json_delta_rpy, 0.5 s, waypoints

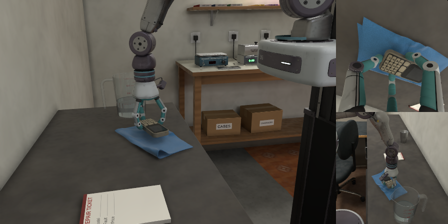R 447 -121 37, 0 0 -100, -30 95 0, 49, tips 0 -27 122, 31 18 123, -26 15 123. Camera 504 660 318, -15 -94 -31, -99 16 -2

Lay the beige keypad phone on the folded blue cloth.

{"arm": {"position": {"x": 1.7, "y": -1.8, "z": -21.8}, "rotation": {"roll": -0.1, "pitch": -0.2, "yaw": 0.0}, "grip": 0.29, "thumb": {"thumb_x": 0.0, "thumb_y": 1.0, "thumb_z": 0.0}, "index": {"index_x": -1.0, "index_y": 0.0, "index_z": 0.0}, "middle": {"middle_x": 1.0, "middle_y": 0.0, "middle_z": 0.0}}}
